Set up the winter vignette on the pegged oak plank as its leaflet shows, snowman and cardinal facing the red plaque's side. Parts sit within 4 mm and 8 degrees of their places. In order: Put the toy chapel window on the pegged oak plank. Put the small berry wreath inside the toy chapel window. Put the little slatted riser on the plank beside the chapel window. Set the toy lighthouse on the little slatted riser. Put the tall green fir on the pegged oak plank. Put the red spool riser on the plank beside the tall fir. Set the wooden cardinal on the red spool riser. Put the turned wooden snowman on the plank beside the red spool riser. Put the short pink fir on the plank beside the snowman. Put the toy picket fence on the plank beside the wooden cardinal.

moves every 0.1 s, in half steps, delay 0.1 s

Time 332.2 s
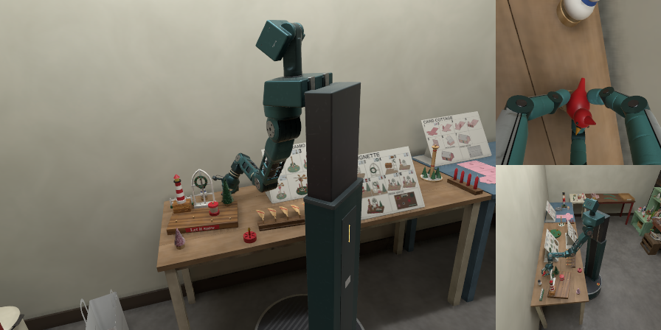C521 R452684630466579551550469581026t500479652i518511652m481511652e507640555

R493398478498508501500
R492386469499520506500t500510496i488493494m512493495
R490386463499536508500t500511495i486492493m513492493
R488390454498548511500t500512495i485491493m515491493
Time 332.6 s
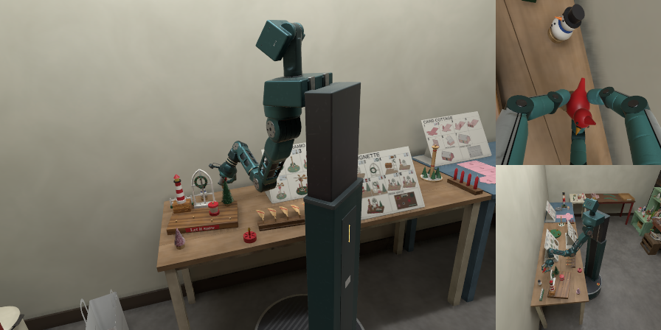C521 R451664626468578554556470577026t500479652i518511652m481511652e505640554

R488394444500556513500t500513494i484491492m516491492
R490406430502560516500
R489418416503562518500
R489440398502560516500
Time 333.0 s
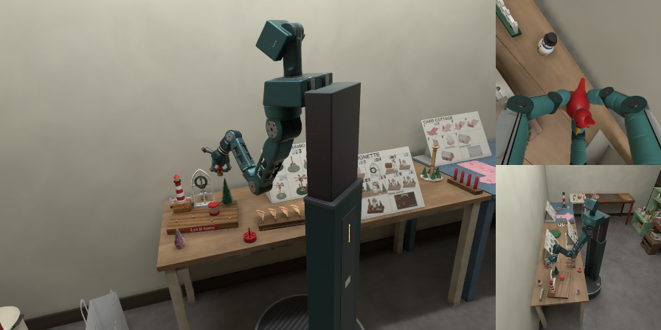C521 R449641614484576563584477549026t500480652i518510652m481511652e500641549

R490462387504558515500
R491486382503552510500
R490504383500546507500
R484534395496532495500
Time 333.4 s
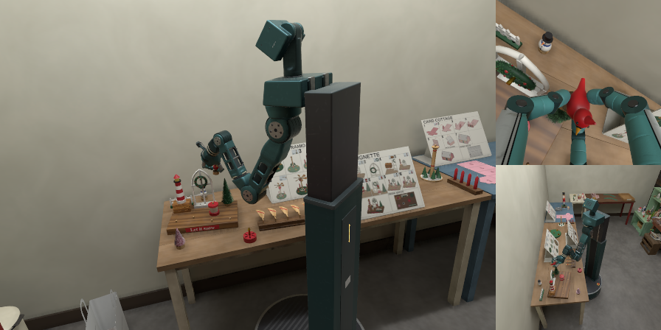C521 R447632588506574567599487506026t500480652i518510652m481511652e491644530

R475560414492518486500
R469584436484506479500
R471594454482498479500
R480588473486498485500
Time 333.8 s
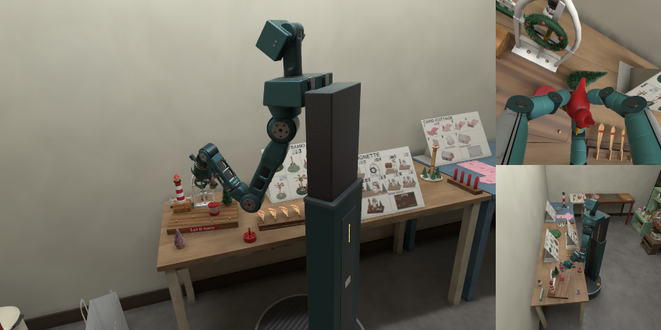C521 R442646570521577560597476496026t500480652i518510652m481511652e491646522

R489568486
R495540494
R498514497498498501500
R500500500
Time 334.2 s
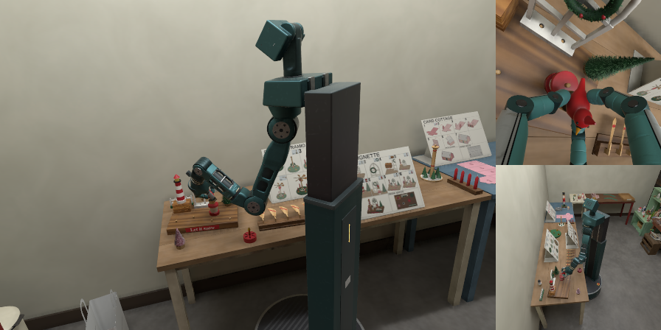C521 R440659567524578558596472497026t500480652i518510652m481511652e494648520

hold
R501498504
R500500517501500502500
R498500531
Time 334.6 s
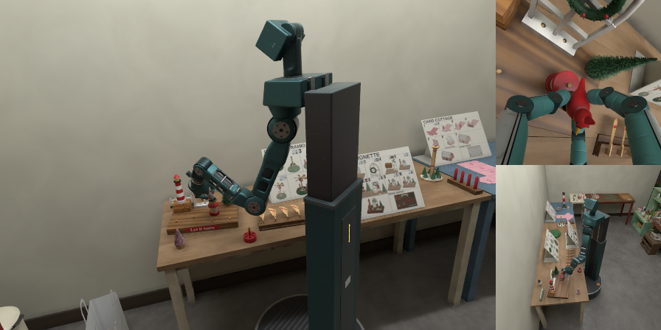C521 R440658568524578557596472498026t500480652i518510652m481511652e495648521

R498500531503500500500
R498500524
R500500513
hold
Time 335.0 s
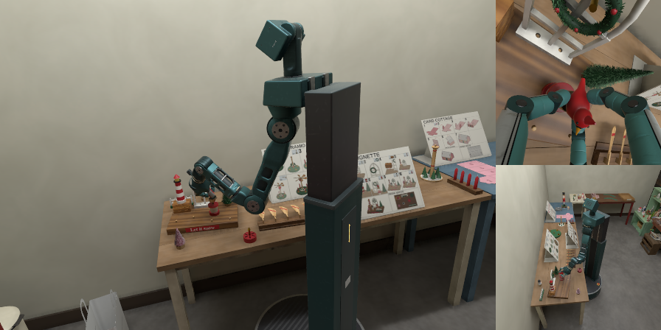C521 R440659574524578558596473498026t500480652i518510652m481511652e494647523

hold
hold
R499502498
R499506498
R500508497
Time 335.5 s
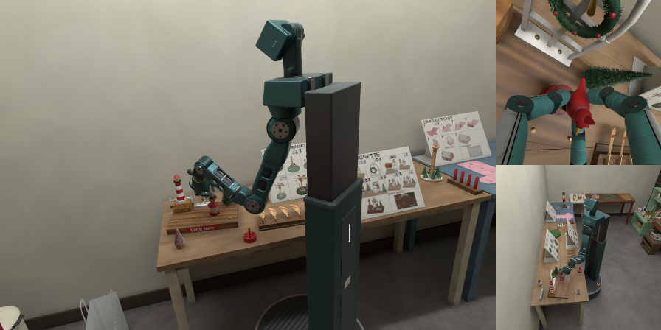C521 R440659574523578558596473498026t500480652i518510652m481511652e494647522

R502510499
R500512500
R500512500
R500512500
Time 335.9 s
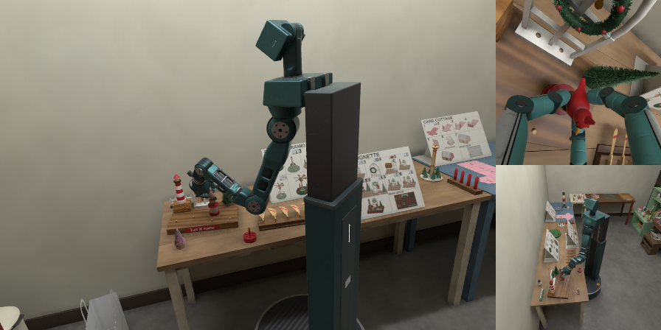C521 R440661574523578559596473498026t500480652i518510652m481511652e496648522

R500512500
R500510500
hold
hold
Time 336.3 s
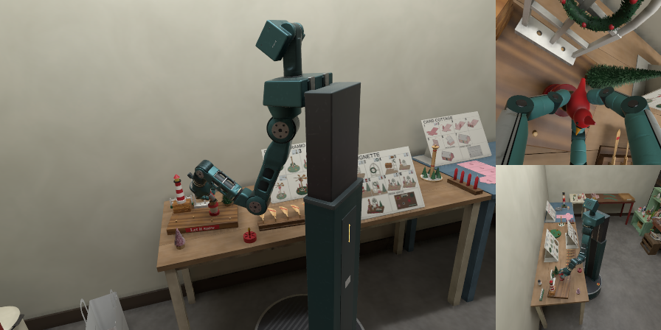C521 R440663574523578559596473498026t500480652i518510652m481511652e496648522

Rt500507498i491495496m508495497
Rt500501500i499499500m501499500
Rt500499500i501500500m499500500
Rt500498500i501501500m499501500
Rt500498499i501501499m498501499
Rt500497500i502501500m498501500
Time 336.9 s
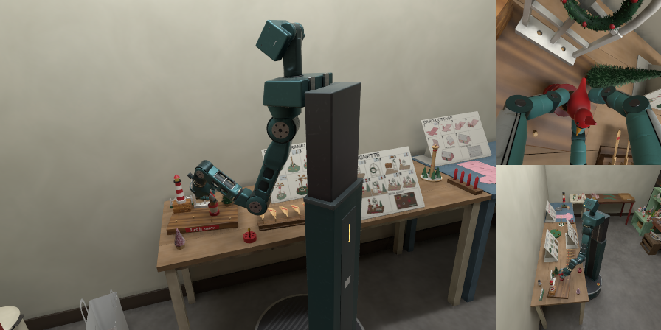C521 R440663574523578559596473498030t500477652i520512652m479512652e497648522

Rt500492500i507504500m493504500
Rt500491500i508505500
Rt500493500i506504500
hold
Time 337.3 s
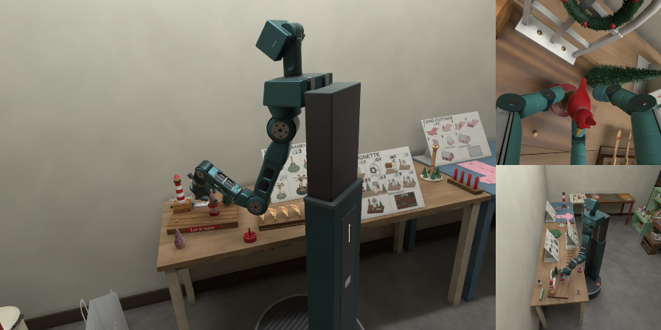C521 R440663574523578558596473498046t500469652i527516652m473516652e497648522

hold
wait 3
R498478487
R497452472t500497500i503501500m497502500
R510424470502496503500t500496500i503502500
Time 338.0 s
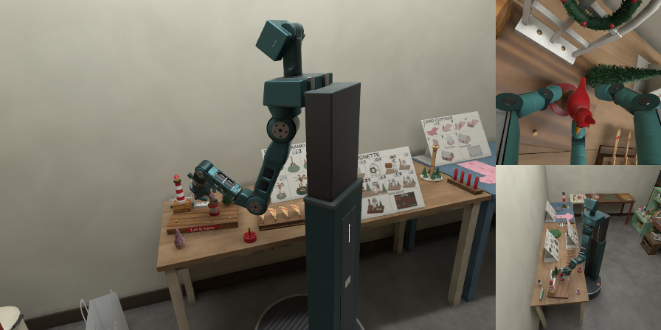C521 R439660572523578559596473498048t500468652i528516652m472516652e494647521

R529406478503492508500
R536402505507486512500m498501500
R535410536508482514500
R508424567509478516500
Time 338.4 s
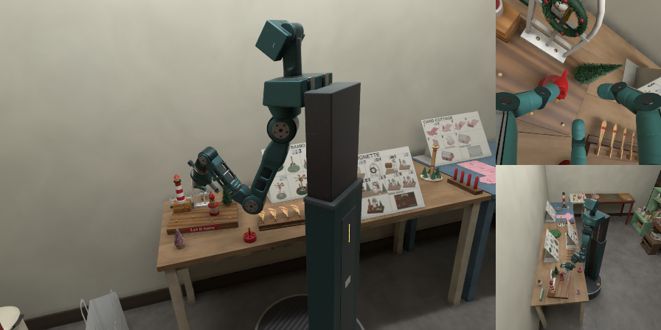C521 R444641570513577563598480505055t500464652i531518652m469518652e492646524

R476436585511478514500
R458446594509478508500
R451452594504478502500
R446456595498480497500
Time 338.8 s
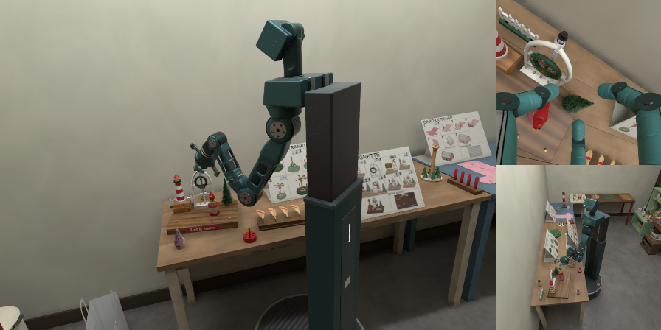C521 R439628588496573568597487520056t500464652i531518652m469518652e485639538

R445458594491482492500
R442460593485486486500
R440462593481488482500
R442464586478488481500
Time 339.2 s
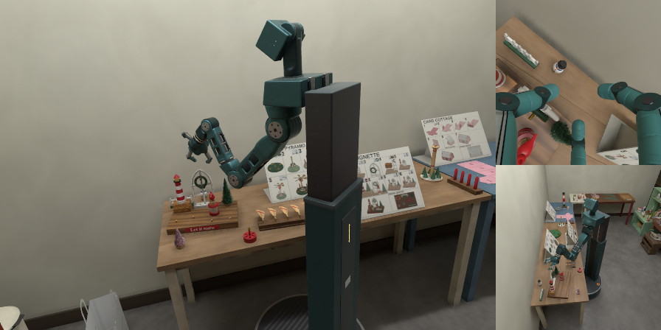C521 R427619608494579561593482532056t500464652i531518652m469518652e475621556

R446468578481490484500
R453472568486494488500
R462478556488496491500
R476488531
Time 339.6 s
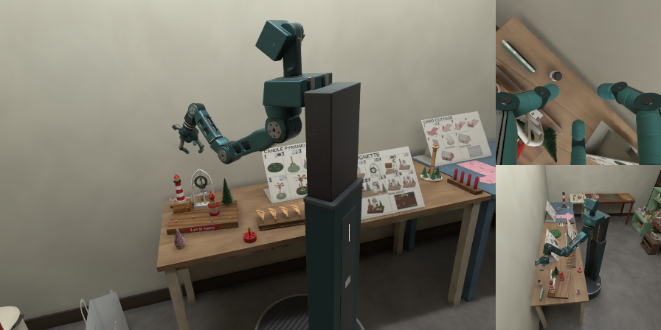C521 R416613624501586550588476541056t500464652i531518652m469518652e468598568

hold
hold
hold
R500502500500500500500
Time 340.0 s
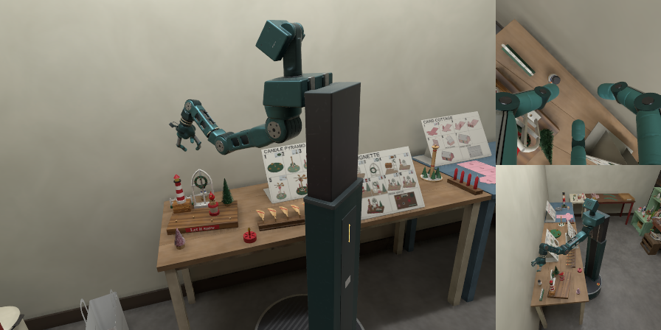C521 R414612627501587549588476542056t500464652i531518652m469518652e468596569

hold
R500504500
R500514500e500514500
R500528500e500530500
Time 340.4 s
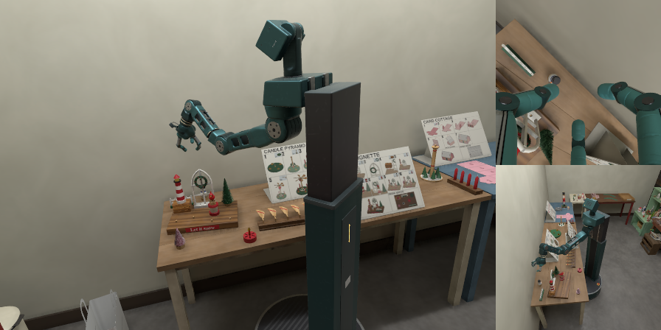C521 R414612627501587549588476542056t500464652i531518652m469518652e468597569

R500544500e500542500
R500552500e502548499
R500548500e502546499
R500542500e500542500
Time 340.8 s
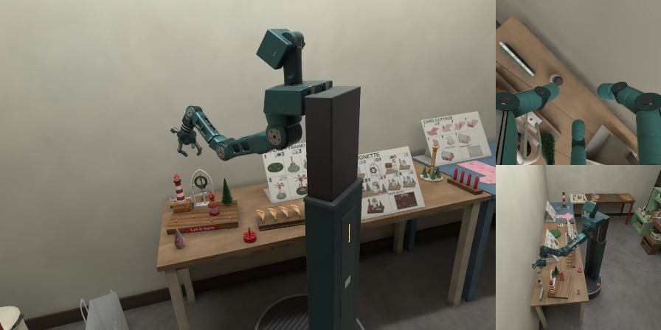C521 R414622627501587548588476542056t500464652i531518652m469518652e468607568

R500540500e500540500
R500540500e500540500
R500540500e500540500
R500538500e500540500
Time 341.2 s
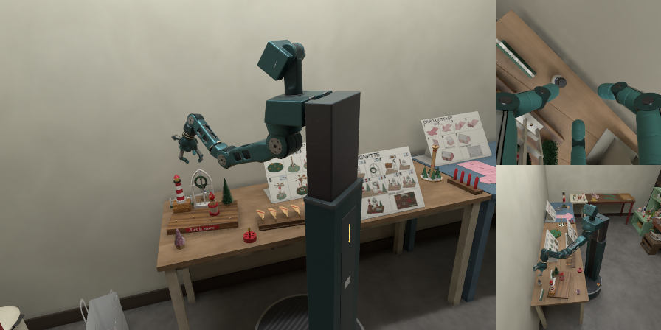C521 R414630627501587549588476542056t500464652i531518652m469518652e468613568

R502540499e500540500
R502536499e500536500
R500524500e498528501
Re497514502
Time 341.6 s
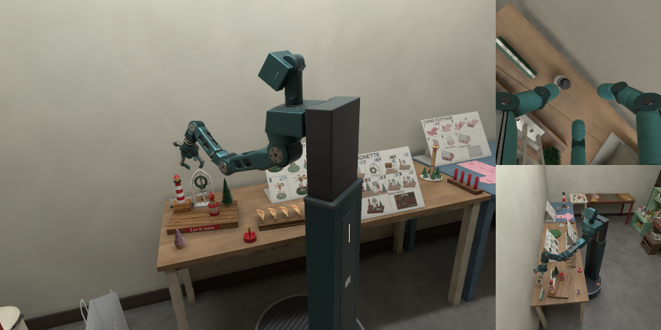C521 R415638627501587548588476542056t500464652i531518652m469518652e468622568

hold
hold
hold
hold
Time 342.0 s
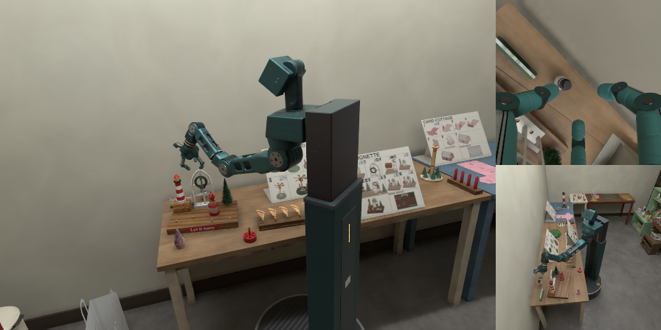C521 R414639627501587549588476542056t500464652i531518652m469518652e468623569

R505526506
R509556516500502500500
R515584524
R516598528500504500500
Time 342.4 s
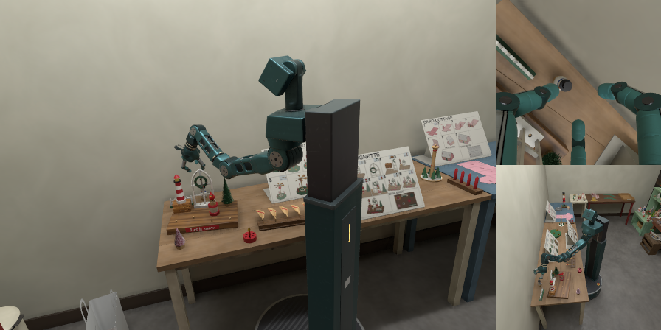C521 R416647629501587549588476541056t500464652i531518652m469518652e470629568

R514590522
R509568516500502500500
R505538506
hold
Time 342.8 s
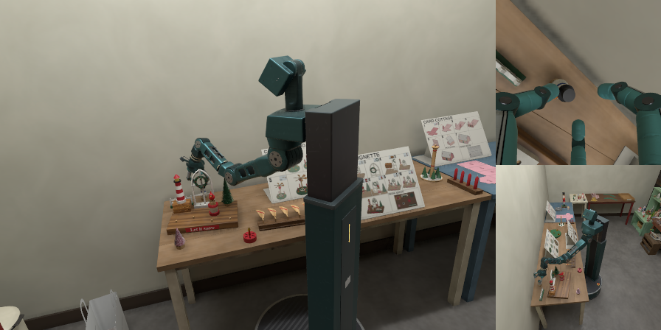C521 R418664633503588548589476539056t500464652i531518652m469518652e474635568

hold
hold
R499522498500504500500
R497544500500508500500
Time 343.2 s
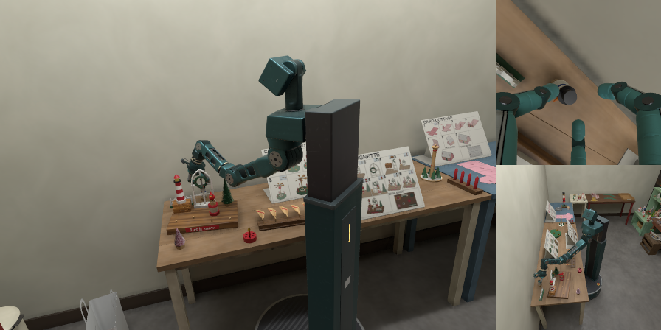C521 R418665633502587548589476539056t500464652i531518652m469518652e474636567

R497550500500508500500
R500540500t500503500i498499500m502499500
R500530500t500505500i496498500m504498500
R500522500
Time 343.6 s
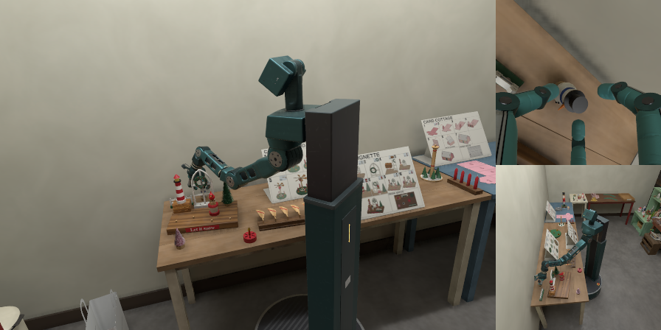C521 R418674633505588548590476535055t500464652i531518652m469518652e475639566

R500512500t500503500i496498500m503498500
Rt500502499i497498499m503498499
Rt500507498i491495497m508495498
Rt500503500i497498500m503498500
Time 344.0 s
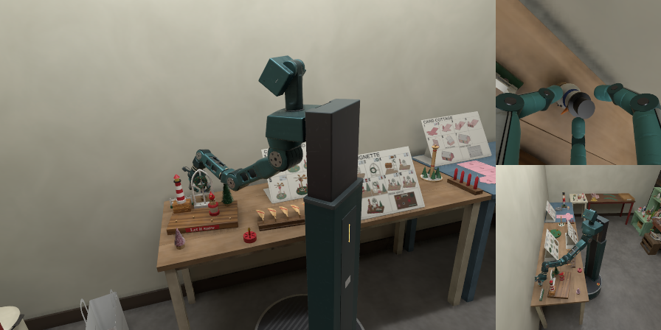C521 R418677633505588548590476535044t500470652i526515652m473515652e475640565

Rt500503501i498499501m502499501
Rt500502502i499499502m501499502
Rt500503501i497498501m503499501
Rt500505500i496498500m504498500
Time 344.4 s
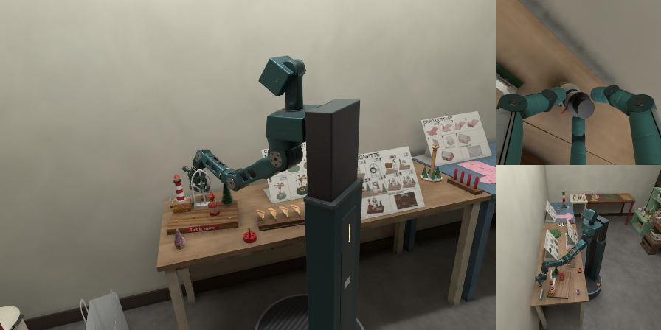C521 R418677633505588548590476535036t500474653i522513653m477513653e475640565

Rt500506500i495497500m505497500
Rt500506500i495497500m505497500
Rt500505500i495497500
Rt500503499i497498499m503498499
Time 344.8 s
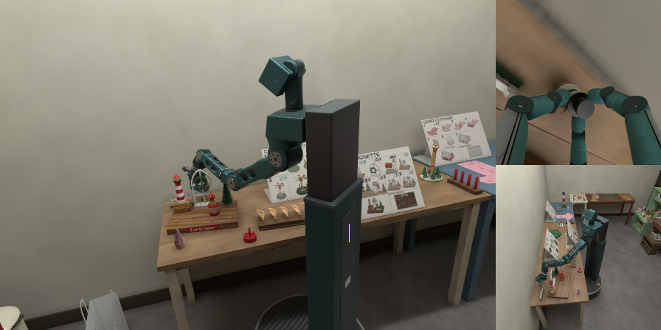C521 R418676633505587548590476535026t500480653i519511653m481511653e475640565

Rt500507496i490494495m509495495
Rt500512494i484491491m515491492
hold
Rt500509496i489494494m511494494
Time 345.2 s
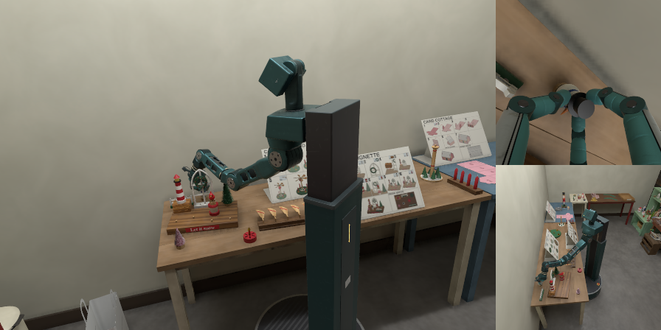C521 R418676633505587548590476535023t500481652i517510652m482510652e475640565

hold
hold
R498470497
R491438492500498500500
R478404481500494500500i488493494m512493494
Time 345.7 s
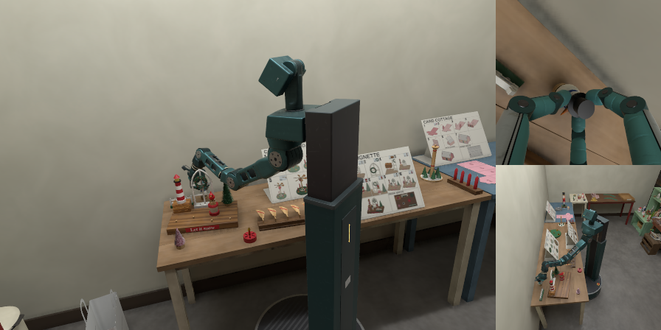C521 R417670632504587548590476536023t500481652i517510652m482510652e474638566

R470390470500492500500i489494495m511494495
R465390466500492500500i488493494m512493494
R469412468500492500500i489494495m511494495
R481448482
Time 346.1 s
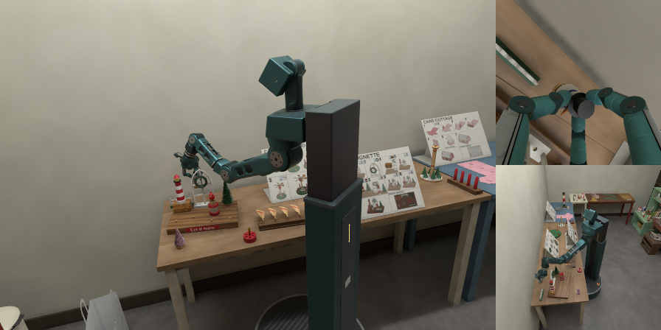C521 R411649626501587549588476541023t500481652i517510652m482510652e467627566

hold
hold
hold
R500498500
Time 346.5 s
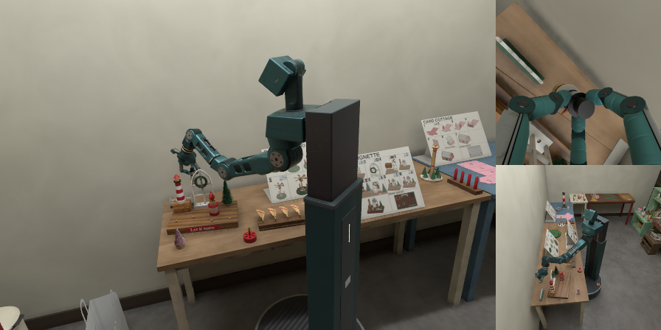C521 R410647625501587549588476542023t500481652i517510652m482510652e467626566

R500492500e500490500
R500478500e500476500
R500464500e500462500
R502452499e498452501
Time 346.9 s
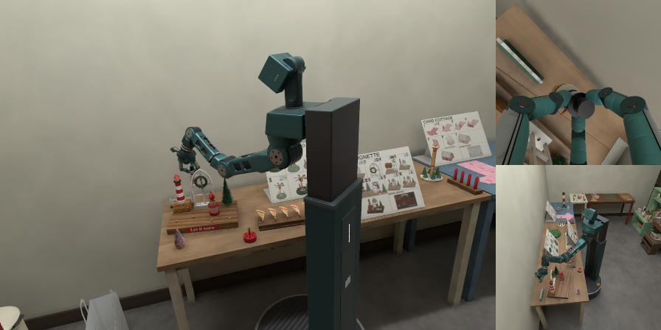C521 R410642625501587549588476542023t500481652i517510652m482510652e467621566

R502442499e498446501
R500442500e497446502
R500448500e498450501
R500456500e500454500
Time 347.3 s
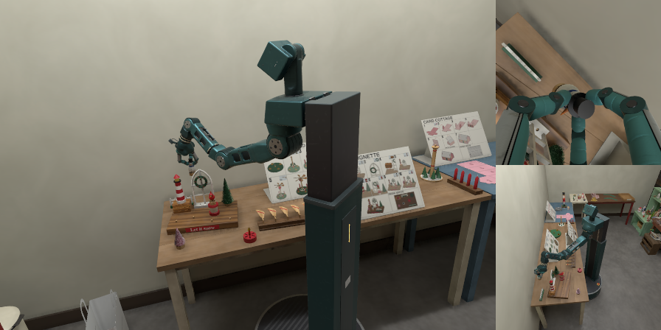C521 R410630625501587549588476542023t500481652i517510652m482510652e466610566

R500456500e500454500
R500454500e500454500
R500458500e500456500
R500470500e502464499
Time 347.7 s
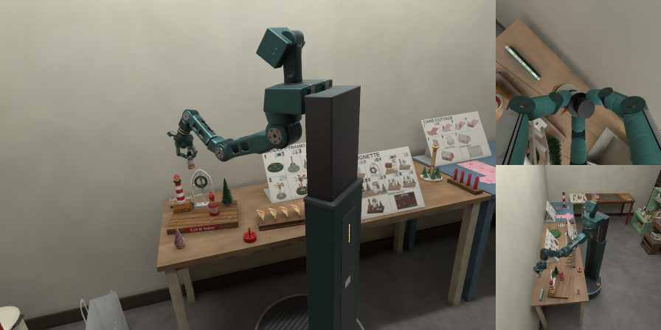C521 R410621625501587549588476542023t500481652i517510652m482510652e466601566

R500486500
hold
hold
R500498500
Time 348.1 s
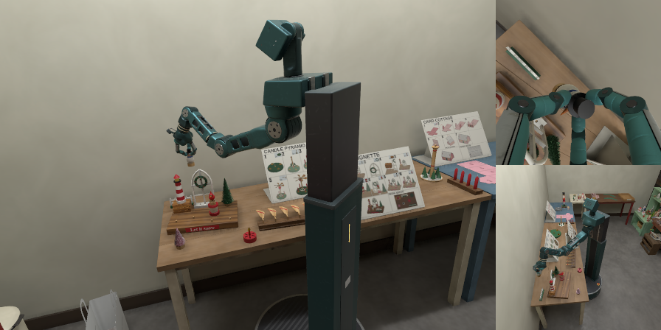C521 R410619625501587549588476542023t500481652i517510652m482510652e467598566

hold
R500498497
R501488482503498500500
R503476458505498504500
R504464429510496510500
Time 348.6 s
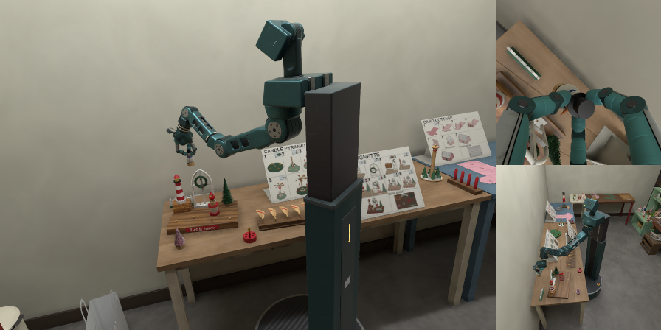C521 R410617623500587550587476542023t500481652i517510652m482510652e466601564

R508460407514494515500i488494494m512493494
R514466395516494515500t500510495i486493493m513492493
R517478390515494516500t500512494i485492492m515491492
R520502390512494516500i484491491
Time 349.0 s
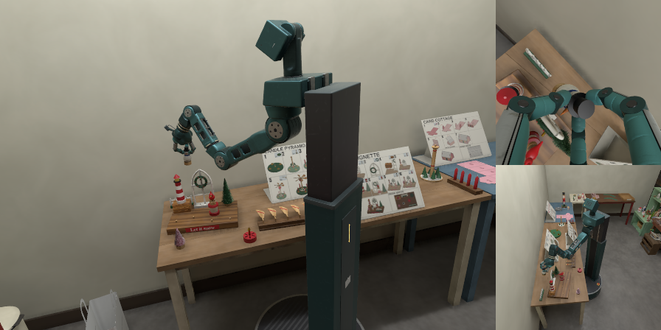C521 R412610603488580558588481544023t500481652i517510652m482510652e466615552

R522526396508494511500m515491492
R520554410502496503500m515491492
R516578425496498495500
R514596445492500489500t500511496i486492493m514491493
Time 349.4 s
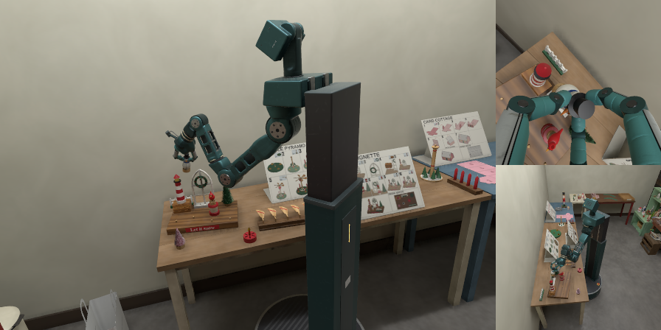C521 R415615584480576562587485546022t500482652i517510652m482510652e470626542

R512604459488500484500t500508497i489494495m511493495
R510608467486502481500i489494495m511493495
R508608471486502481500i489494495m511493495
R506604475490502483500i489494495m511493495
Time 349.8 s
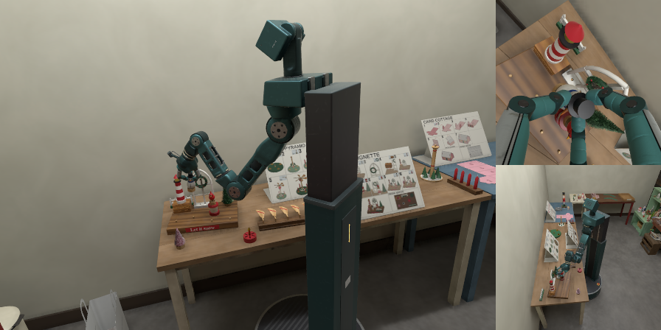C521 R419640573491583554586479547023t500481652i517510652m482510652e480638532

R506600478492502486500i489494495
R505584486t500510496i487493494m512492494
R504564492t500509496i488494494m512493494
R502534496t500508496i489494494m511493494
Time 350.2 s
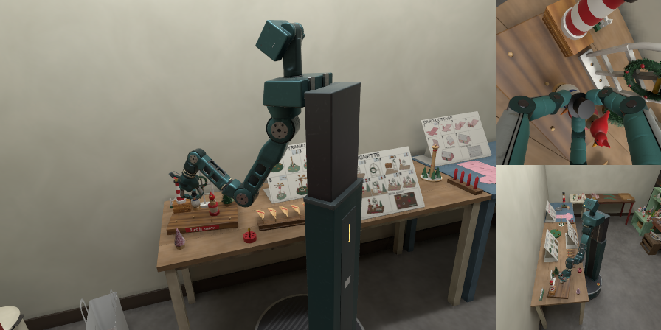C521 R420660569499586551584474547023t500481652i517510652m482510652e487643528

R502512499500500500500
Ri489494495
Ri489494495
R497498500
